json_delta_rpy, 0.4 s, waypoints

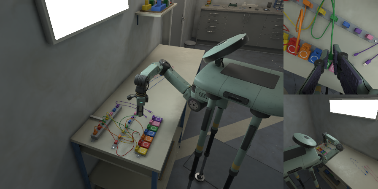R 474 338 988, 1 7 -100, 68 -73 -4, 11. Base. Camera -147 1064 1810, 52 -63 -57, -77 -64 -1

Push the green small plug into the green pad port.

{"arm": {"position": {"x": -4.0, "y": -24.4, "z": -57.1}, "rotation": {"roll": 3.2, "pitch": -8.8, "yaw": -19.5}, "grip": 0.08}}
